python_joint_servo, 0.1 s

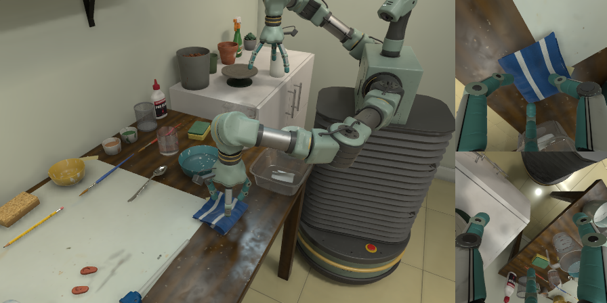R joints 122 4 -90 76 -102 124 121, 450 46 243, 0 0 -100, 0 100 0, 142, tips 0 -82 147, 71 41 147, -71 41 147. L joints 94 73 -79 60 -139 125 -71, 444 652 56, 5 -1 -100, 97 -23 5, 65, tips 0 41 147, 35 -20 146, -35 -20 147. Torso joints 147. Camera 246 1282 679, 25 -79 -57, -96 -29 -1
right.servo_j([2.137, 0.068, -1.567, 1.322, -1.783, 2.163, 2.120])
right.gripper.move(0.142)
right.move_thumb(0.000, -0.082, 0.147)
right.move_index(0.071, 0.041, 0.147)
right.move_middle(-0.071, 0.041, 0.147)
left.servo_j([1.635, 1.280, -1.380, 1.055, -2.432, 2.182, -1.233])
left.gripper.move(0.065)
left.move_thumb(0.000, 0.041, 0.147)
left.move_index(0.035, -0.020, 0.146)
left.move_middle(-0.035, -0.020, 0.147)
torso.move(0.147)

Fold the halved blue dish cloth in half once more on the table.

right.servo_j([2.137, 0.069, -1.567, 1.324, -1.784, 2.162, 2.121])
left.servo_j([1.877, 1.274, -1.513, 1.031, -2.561, 2.386, -1.387])
left.gripper.move(0.070)
left.move_thumb(0.000, 0.043, 0.147)
left.move_index(0.038, -0.022, 0.146)
left.move_middle(-0.037, -0.021, 0.147)
